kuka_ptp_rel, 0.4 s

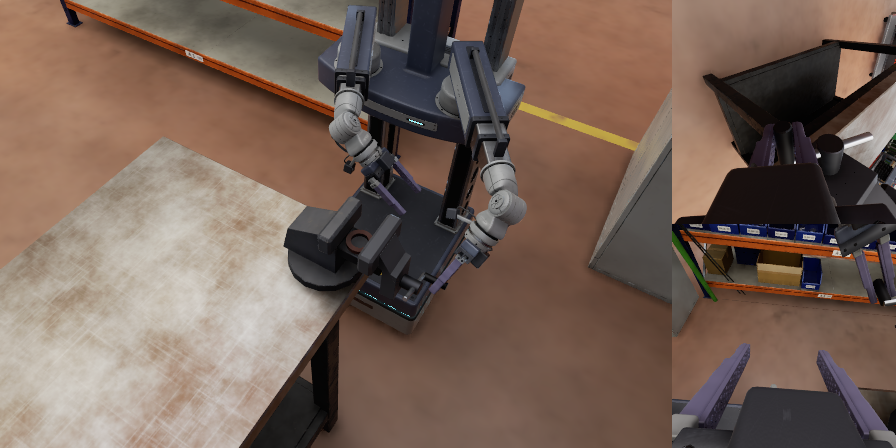R joints -26 2 18 49 -70 -74, 428 199 71, -1 79 -62, 100 1 0, 76. L joints 33 32 56 37 -69 44, 605 365 40, 60 -29 -74, 78 0 63, 18. Torso joints 628. Camera 1289 521 1088, -53 -33 -78, -53 85 0

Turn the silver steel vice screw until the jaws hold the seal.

L: PTP_REL {A1 -3.36, A2 14.2, A3 14.0, A4 -8.25, A5 -2.11, A6 7.22}
L: GRIP(13.1)
